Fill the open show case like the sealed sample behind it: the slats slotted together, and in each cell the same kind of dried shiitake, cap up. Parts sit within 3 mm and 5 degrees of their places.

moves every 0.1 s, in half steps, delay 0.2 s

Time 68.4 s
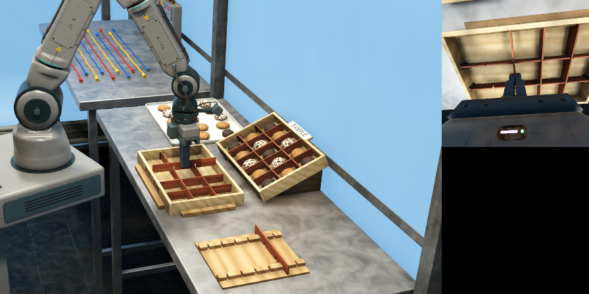C523 R485692674500600500536500407002e434561672

R500510500
R500510500
R500510500
R500510500
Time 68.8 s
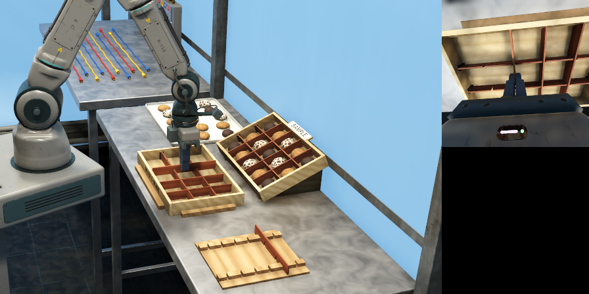C523 R485695674500600500536500407002e436562672

R500510500
R500512500
R500512500
R500510500
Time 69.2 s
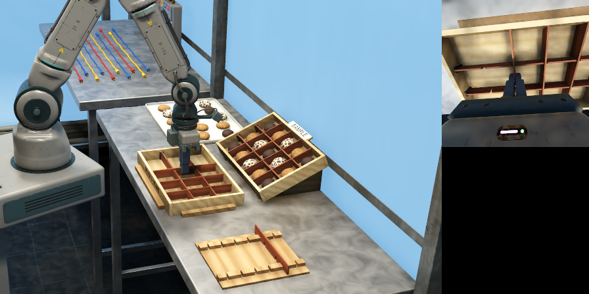C523 R485697674500600500536500407002e438563672

R500500500
hold
hold
hold
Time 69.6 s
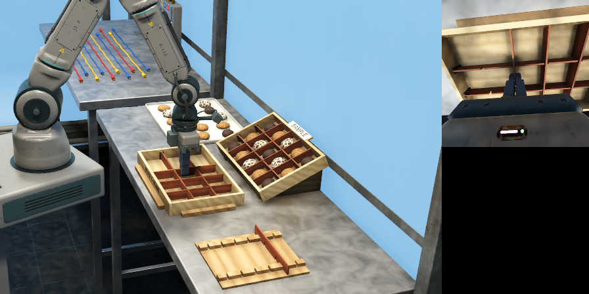C523 R485697674500600500536500407002e439564672

hold
hold
R500500500500500500514
hold
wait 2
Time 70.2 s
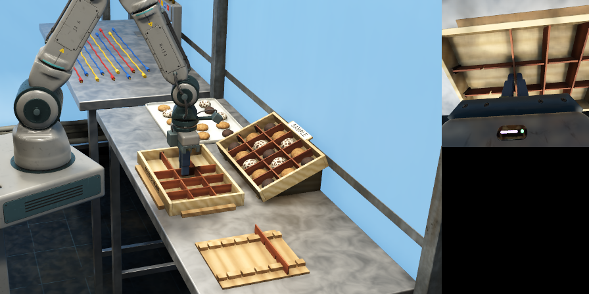C523 R485697674500600500536500407016e439564672

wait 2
R500484500
R500468500
R500454500
R503448497
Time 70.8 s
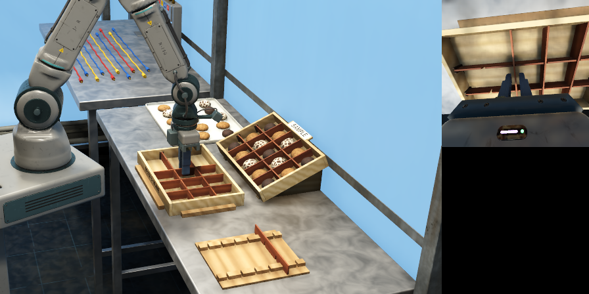C523 R485695674500600500536500407016e438563672

R514450475500502500500
R527458452500506500500
R531476447500518500500
R529494456500528500508
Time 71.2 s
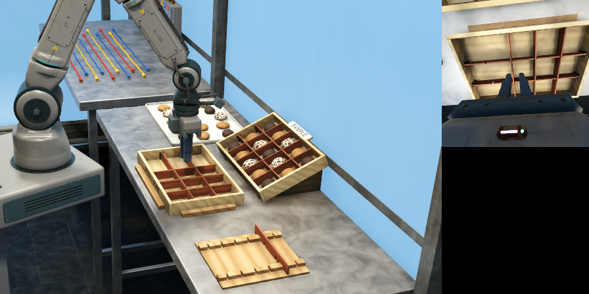C523 R487685671500600500536500407016e430559671

R531504453500534500500
R536504441500538500500
R539504433500538500500
R540504434500536500500
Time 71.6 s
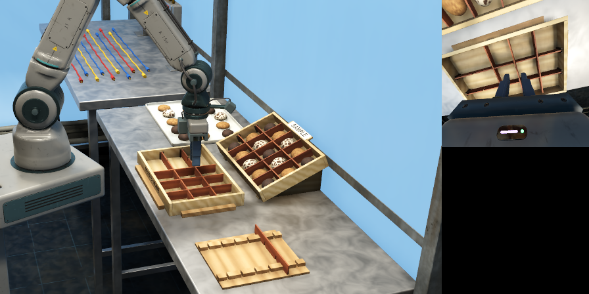C523 R494684660500600500516500401024e432560668

R541504432500536500500
R540504434500538500500
R539504433500538500500
R540504434500536500500
